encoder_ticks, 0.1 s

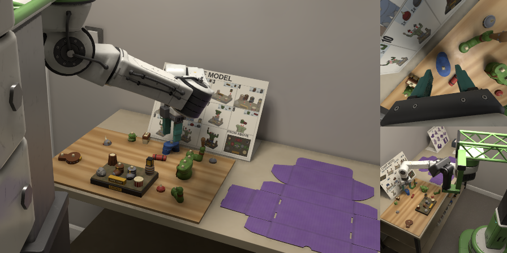R joints 66 62 -85 68 -118 84 57, 822 -237 921, 0 -1 -100, -81 -58 1, 55. Torso joints 572. Base. Camera -626 -253 1651, 90 -3 -43, 0 -100 7
2794,2752,1075,2821,704,3000,2698,55,572,0,0,2048

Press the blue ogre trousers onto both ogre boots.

2791,2741,1079,2806,697,2991,2687,55,572,0,0,2048
